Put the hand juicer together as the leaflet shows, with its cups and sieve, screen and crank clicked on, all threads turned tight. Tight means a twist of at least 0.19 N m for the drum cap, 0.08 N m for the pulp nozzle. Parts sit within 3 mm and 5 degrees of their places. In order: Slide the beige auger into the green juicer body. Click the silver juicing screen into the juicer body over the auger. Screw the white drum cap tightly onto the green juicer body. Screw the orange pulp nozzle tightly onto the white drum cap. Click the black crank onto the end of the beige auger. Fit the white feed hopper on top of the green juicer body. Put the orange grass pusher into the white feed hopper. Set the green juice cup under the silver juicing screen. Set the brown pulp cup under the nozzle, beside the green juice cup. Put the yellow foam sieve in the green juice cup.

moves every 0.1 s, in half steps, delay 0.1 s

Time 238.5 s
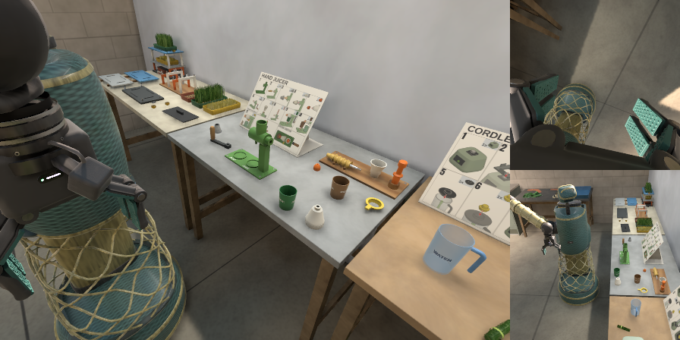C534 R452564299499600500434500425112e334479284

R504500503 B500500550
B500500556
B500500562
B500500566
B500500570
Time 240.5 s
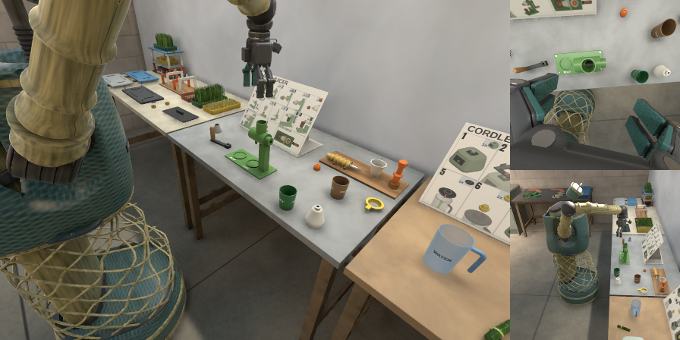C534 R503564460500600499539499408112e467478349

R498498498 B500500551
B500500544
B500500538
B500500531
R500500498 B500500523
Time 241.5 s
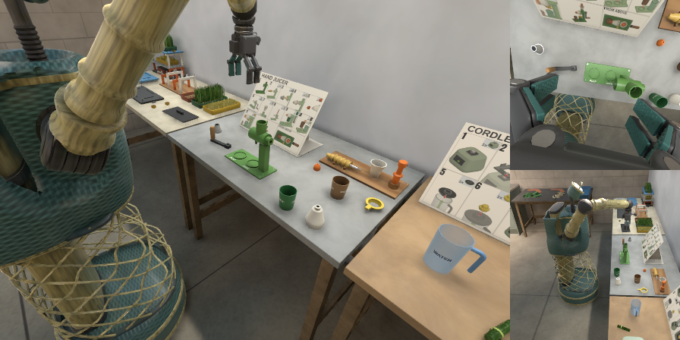C534 R493564488500600499555499417112e478479372

R549520498506480491481
R573532494508470489500
R587538493509464486466e542544476
R593544494507464485500e546548477
R593546494505464485476e543548480
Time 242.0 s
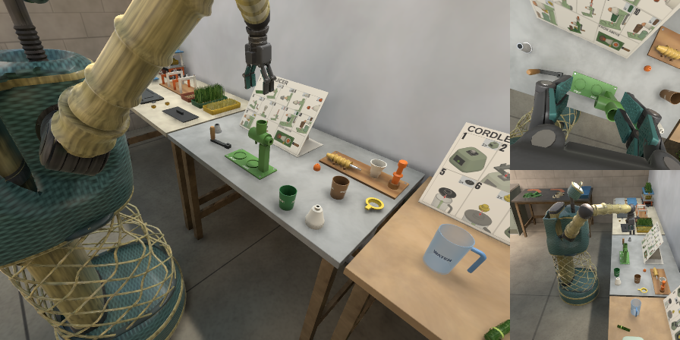C534 R510571487508599506574498433075e485485368

R593550494505462485500e540548484
R591552494503464486500e539548488
R589558493500466488500e540550494
R586562497500466490500e539550500
R582564496498466491500e538552504
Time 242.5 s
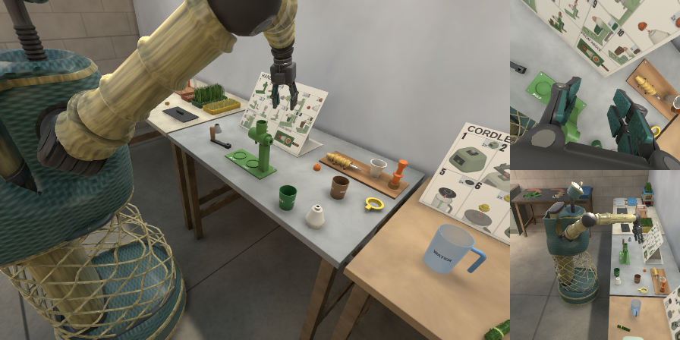C534 R537588485516598513593490464056e499502365

R583564494495466493500e539554508
R583566494493464494500e538556514
R583566494491460496500e537556520
R583566494488454500500e538560524
R585564495487448502500e539564530
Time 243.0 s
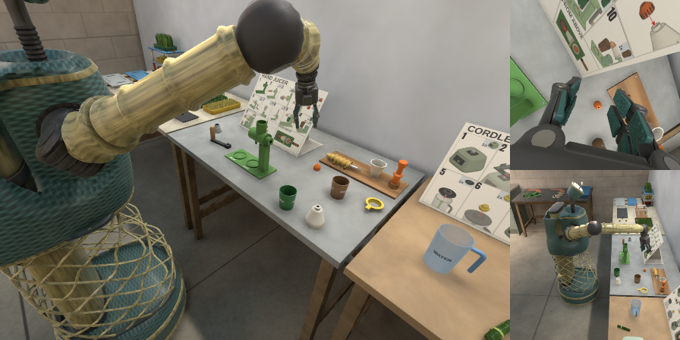C534 R560605483513598511599486502056e509517370

R585562493485440503500e536566536
R583560492485436505500e534568544
R577558493484436507500e531568549
R569560493486440509500
R550554496491456506500
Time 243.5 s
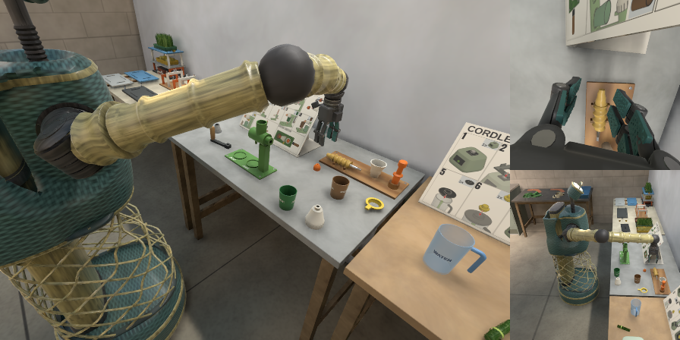C534 R582622481502600502582498557056e518536382

R529544500495474503500
R510522502
R502506502500498500500
R498498502
hold
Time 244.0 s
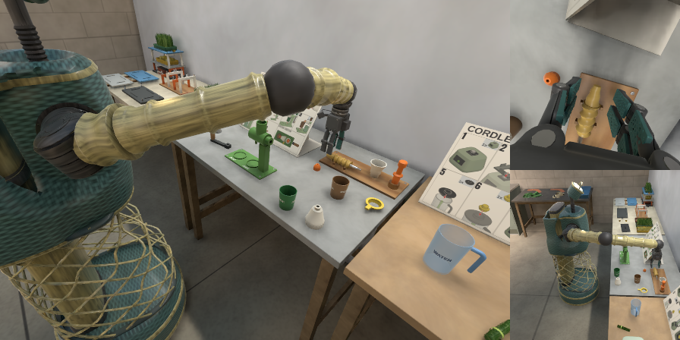C534 R586628481499600500575501566056e519541386

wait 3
R498496502
hold
hold
R500500500
hold
